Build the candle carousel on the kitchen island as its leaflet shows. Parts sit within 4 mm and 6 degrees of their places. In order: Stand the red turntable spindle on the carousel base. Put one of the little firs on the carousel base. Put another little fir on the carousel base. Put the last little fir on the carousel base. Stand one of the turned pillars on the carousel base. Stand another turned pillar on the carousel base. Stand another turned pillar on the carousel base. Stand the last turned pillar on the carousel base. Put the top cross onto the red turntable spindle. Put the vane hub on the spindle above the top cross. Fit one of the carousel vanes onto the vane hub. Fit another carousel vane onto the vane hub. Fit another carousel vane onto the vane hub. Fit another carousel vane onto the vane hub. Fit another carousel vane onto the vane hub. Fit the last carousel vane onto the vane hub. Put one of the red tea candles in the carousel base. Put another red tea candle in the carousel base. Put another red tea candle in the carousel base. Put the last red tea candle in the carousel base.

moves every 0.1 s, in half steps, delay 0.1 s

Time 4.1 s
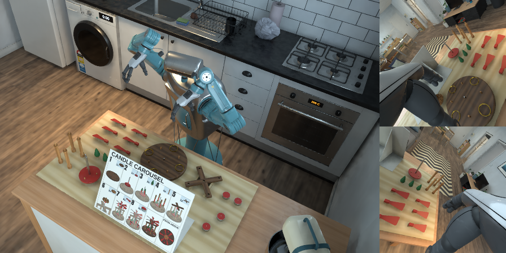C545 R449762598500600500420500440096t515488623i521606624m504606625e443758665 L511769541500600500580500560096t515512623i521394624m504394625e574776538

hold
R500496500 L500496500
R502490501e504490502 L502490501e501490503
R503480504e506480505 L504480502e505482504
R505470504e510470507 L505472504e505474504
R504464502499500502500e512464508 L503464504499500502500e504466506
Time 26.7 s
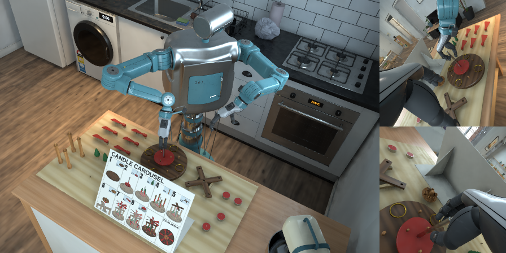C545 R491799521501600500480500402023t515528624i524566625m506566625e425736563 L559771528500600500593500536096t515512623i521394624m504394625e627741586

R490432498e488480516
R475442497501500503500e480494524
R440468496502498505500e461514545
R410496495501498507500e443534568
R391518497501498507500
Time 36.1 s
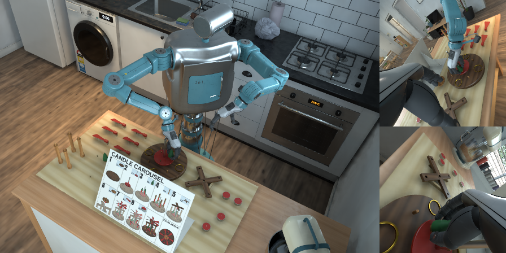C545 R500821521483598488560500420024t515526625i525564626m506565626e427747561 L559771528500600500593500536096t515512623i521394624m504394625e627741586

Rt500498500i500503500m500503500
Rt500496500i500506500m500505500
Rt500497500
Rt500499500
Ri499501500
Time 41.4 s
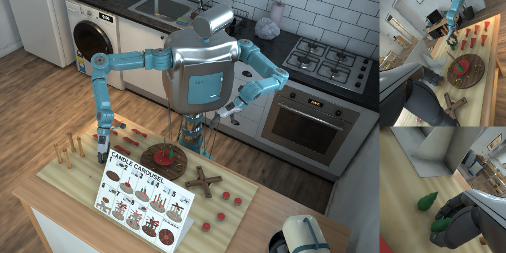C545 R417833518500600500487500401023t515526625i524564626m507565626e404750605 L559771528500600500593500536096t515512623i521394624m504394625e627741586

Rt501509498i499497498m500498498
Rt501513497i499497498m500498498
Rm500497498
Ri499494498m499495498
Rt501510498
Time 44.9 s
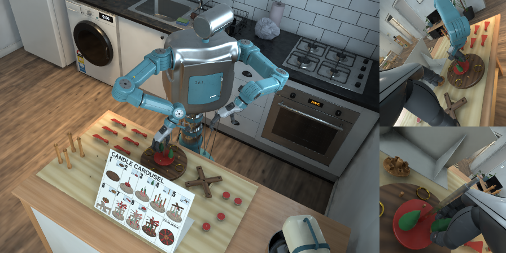C545 R487819528501600501420501440022t515527625i524563625m507564625e440745550 L559771528500600500593500536096t515512623i521394624m504394625e627741585

R500510500
R501510498
R500510500
R500510500
hold
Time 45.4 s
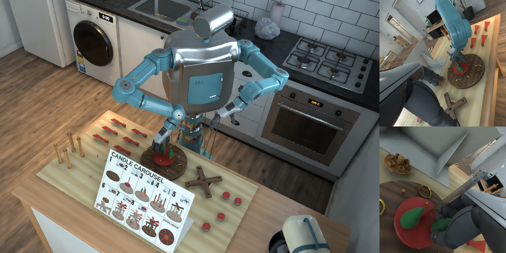C545 R487821528501600501420501440022t515528625i524563625m507564625e440746550 L559771528500600500593500536096t515512623i521394624m504394625e627741585

hold
Rt501509498i499495499
Rt500504500i500498500m500499500
Rt500499500i500501500m500501500
Rt500499500
Rt500498500i500502500m500502500
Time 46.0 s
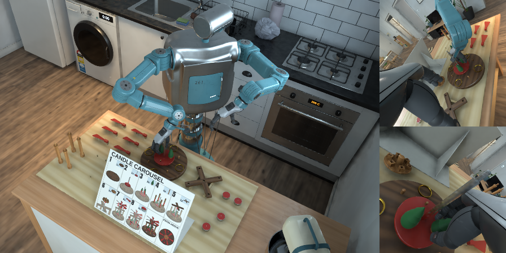C545 R487821528501600501420501440024t514526625i524564626m507565625e440747550 L559771528500600500593500536096t515512623i521394624m504394625e627741585

Rt500498500i500502500m500502500
Rt500496500i500505500m500505500
Ri500505500
Rt501498500
hold
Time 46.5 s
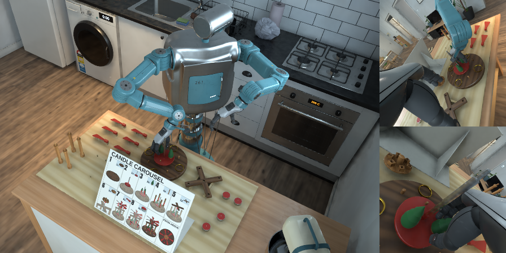C545 R487822528501600501420501440033t514522625i524569626m507570625e440747550 L559771528500600500593500536096t515512623i521394624m504394625e627741585

Rt501501500i499501500
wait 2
R500482500t500499500i500501500m500501500
R500462500
R499444502
R497436501
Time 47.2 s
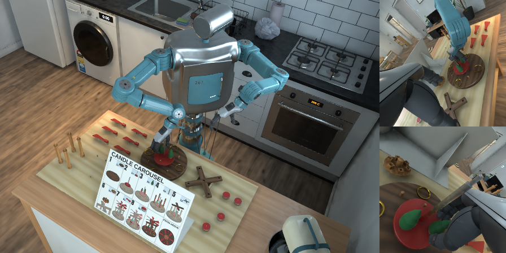C545 R487815528501600501420501440035t515522625i524572626m507572625e439744551 L559771528500600500593500536096t515512623i521394624m504394625e627741585

R483438494498494499500
R463444489498486499500
R435462482497476496500
R412482476495466496500
R400502472495462496500
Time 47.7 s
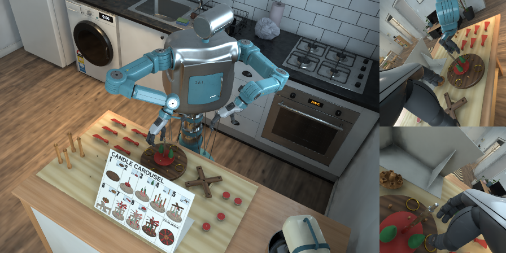C545 R475803524503600499431501427035t515522625i524572626m507572625e422741565 L559771528500600500593500536096t515512623i521394624m504394625e627741585

R398516472495462496500
R398526472495462496500
R398532473495460496500
R397534475494460493500
R398536476494462493500e479518585
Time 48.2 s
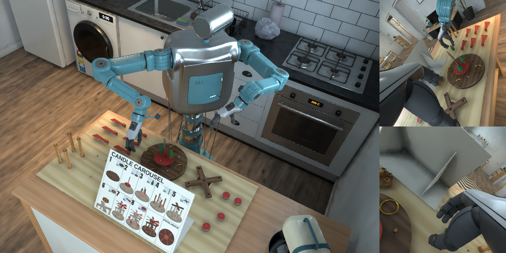C545 R448809517509600498461501408035t515522625i524572626m507572625e406748596 L559771528500600500593500536096t515512623i521394624m504394625e627741585

R407534478496464494500e489512557
R416532480496468494500e494506535
R436524485497476496500e498504519
R459516489496484498500
R478508494498492499500
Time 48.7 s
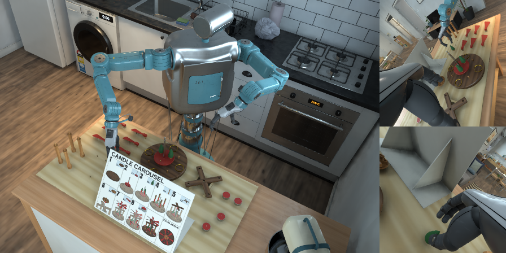C545 R430816512513599498484500401035t515522625i524572626m507572625e404750604 L559771528500600500593500536096t515512623i521394624m504394625e627741586

hold
hold
hold
R502516501
R503532499502500501500
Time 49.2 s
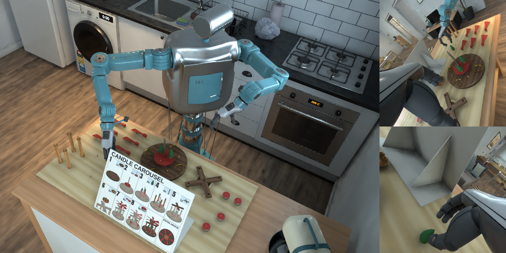C545 R428817512514599497486499401035t515522625i524572626m507572625e404750604 L559771528500600500593500536096t515512623i521394624m504394625e627741586

R501544498
R501550498
R500548500
R500540500
R500532500
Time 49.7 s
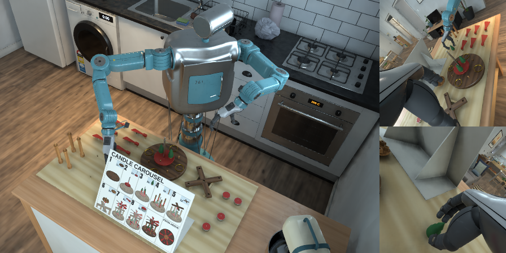C545 R429829512514599498486500401035t515522625i524572626m507572625e405749598 L559771528500600500593500536096t515512623i521394624m504394625e627741586

R500524500
R499514502
R500504500
hold
hold
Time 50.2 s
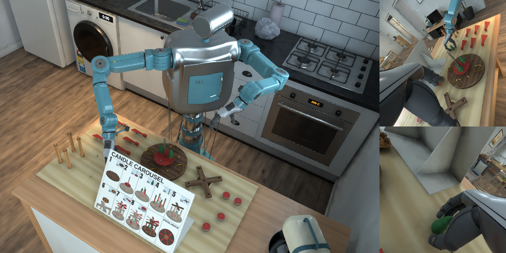C545 R429833512514599498486500401035t515522625i524572626m507572625e406749597 L559771528500600500593500536096t515512623i521394624m504394625e627741586

hold
Rt500507500i500494500m500495500
hold
Ri500494500m500495500
Rt500506500i500494500m500495500
Rt500500499i500494500m500495500
Rt500504499i500498499m500499499
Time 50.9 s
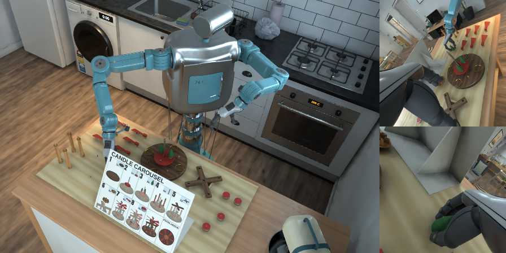C545 R429833512514599498486500401023t515527625i524565626m507566626e406749597 L559771528500600500593500536096t515512623i521394624m504394625e627741586

Rt501508498i499498499m499498499
Rt501513497i499497498m499497498
Rt501511497
Rt501511497i499495498m500495498
hold
